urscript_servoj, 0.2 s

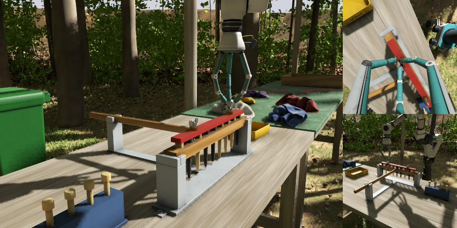R joints 151 13 90 121 42 54 -5, 180 -634 211, 0 0 -100, 38 92 0, 25, tips 0 -19 200, 16 9 200, -16 9 200. Torso joints 315. Base. Camera 636 206 369, -29 -93 -21, -95 30 -1
servoj([2.6320, 0.2247, 1.5711, 2.1115, 0.7401, 0.9468, -0.0948])
rq_move(219)
set_thumb([0.000, -0.019, 0.200])
set_index([0.016, 0.009, 0.200])
set_middle([-0.016, 0.009, 0.200])
set_torso([0.315])
set_base([0.000, 0.000, 0.0000])

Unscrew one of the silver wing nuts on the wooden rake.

servoj([2.6328, 0.2482, 1.5978, 2.1254, 0.7579, 0.9038, -0.1215])
set_index([0.016, 0.010, 0.200])
set_base([0.000, 0.000, 0.0002])
